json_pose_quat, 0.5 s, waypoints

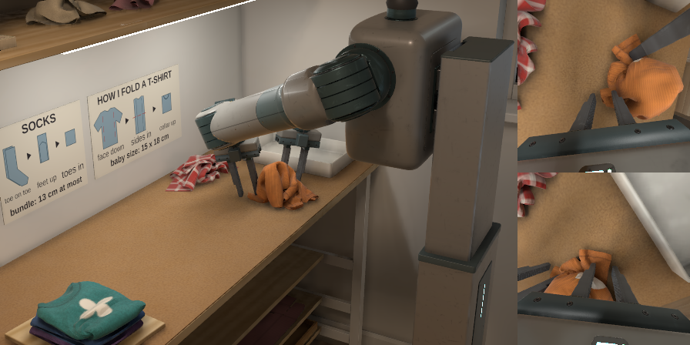R 495 -362 18, 11 17 -98, -70 -68 -20, 39. L 566 -234 19, -15 -18 -97, -93 -31 20, 38. Base. Camera -458 1507 892, 46 -81 -37, -87 -49 -1
{"right": {"position": [0.495, -0.362, 0.018], "rotation": [0.102, -0.917, 0.385, -0.017], "gripper": 0.039}, "left": {"position": [0.566, -0.234, 0.019], "rotation": [0.119, 0.810, -0.574, -0.007], "gripper": 0.038}, "base": [0.000, 0.000, 0.000]}

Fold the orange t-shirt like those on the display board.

{"right": {"position": [0.495, -0.361, 0.016], "rotation": [0.104, -0.917, 0.385, -0.015], "gripper": 0.028}, "left": {"position": [0.566, -0.235, 0.016], "rotation": [0.122, 0.810, -0.573, -0.013], "gripper": 0.028}}
